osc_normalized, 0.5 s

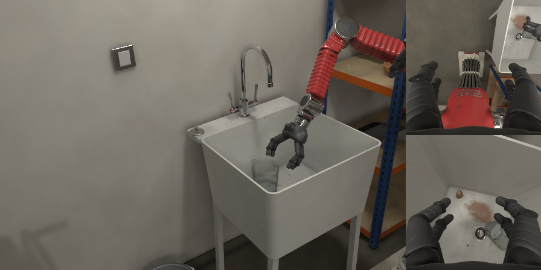R 643 -409 295, 60 -1 -80, 19 -97 16, 83, tips 19 -50 147, 18 50 147, -18 50 147, -18 -50 147. L 471 -28 689, 0 0 -100, 0 -100 0, 126, tips 18 74 147, 18 -74 147, -18 -74 147, -18 74 147. Camera 1497 594 1149, -41 -77 -49, -86 50 -9

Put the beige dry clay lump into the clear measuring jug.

[0.254, 0.324, -0.040, 0.284, -0.037, -0.150, -0.33, 0.000, 0.000, 0.000, 0.000, 0.000, 0.000, 0.000, 0.000, 0.000, 0.000, 0.000, 0.000, 0.002, 0.000, -0.001, 0.000, 0.000, 0.000, -1.00, 0.000, 0.000, 0.000, 0.000, 0.000, 0.000, 0.000, 0.000, 0.000, 0.000, 0.000, 0.000]
